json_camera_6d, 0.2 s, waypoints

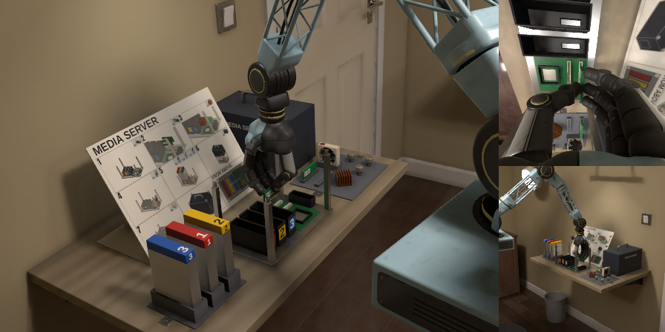R 54 42 1450, 2 87 50, -82 -27 51, 0, tips 0 -12 175, 30 11 177, 0 11 177, -30 11 177. Base. Camera 796, -8 -88 -46
{"arm": {"position": [0.054, 0.042, 1.450], "rotation": [-0.577, 0.413, -0.705, -0.817, -0.273, 0.508], "gripper": 0.000, "thumb": [0.000, -0.012, 0.175], "index": [0.030, 0.011, 0.177], "middle": [0.000, 0.011, 0.177], "ring": [-0.030, 0.011, 0.177]}, "base": [0.000, 0.000, 0.000]}

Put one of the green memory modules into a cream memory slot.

{"arm": {"position": [0.057, 0.056, 1.457], "rotation": [-0.576, 0.415, -0.704, -0.817, -0.278, 0.505], "gripper": 0.000, "thumb": [0.000, 0.024, 0.152], "index": [0.030, -0.010, 0.167], "middle": [0.000, -0.009, 0.168], "ring": [-0.030, -0.009, 0.168]}, "base": [0.000, 0.000, 0.000]}
